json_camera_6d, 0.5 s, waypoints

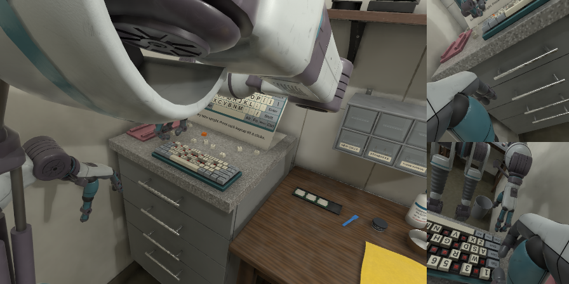R -147 -19 889, 1 85 52, -78 33 -52, 9, tips 24 38 133, 26 80 137, 9 54 92. L -349 186 779, -8 87 49, -36 43 -83, 119, tips 22 14 152, 30 -130 154, 6 -130 154. Base. Camera 1332, 7 -88 -47
{"right": {"position": [-0.147, -0.019, 0.889], "rotation": [0.619, 0.404, -0.673, -0.785, 0.330, -0.524], "gripper": 0.009, "thumb": [0.024, 0.038, 0.133], "index": [0.026, 0.080, 0.137], "middle": [0.009, 0.054, 0.092]}, "left": {"position": [-0.349, 0.186, 0.779], "rotation": [0.928, 0.243, -0.283, -0.364, 0.429, -0.827], "gripper": 0.119, "thumb": [0.022, 0.014, 0.152], "index": [0.030, -0.130, 0.154], "middle": [0.006, -0.130, 0.154]}, "base": [0.000, 0.000, 0.000]}

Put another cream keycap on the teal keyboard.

{"right": {"position": [-0.195, -0.040, 0.946], "rotation": [0.153, 0.470, -0.869, -0.986, 0.013, -0.166], "gripper": 0.009, "thumb": [0.024, 0.038, 0.133], "index": [0.026, 0.080, 0.136], "middle": [0.009, 0.054, 0.092]}, "left": {"position": [-0.349, 0.186, 0.780], "rotation": [0.928, 0.242, -0.283, -0.364, 0.429, -0.827], "gripper": 0.119, "thumb": [0.021, 0.014, 0.152], "index": [0.030, -0.130, 0.154], "middle": [0.006, -0.130, 0.154]}, "base": [0.000, 0.000, 0.000]}
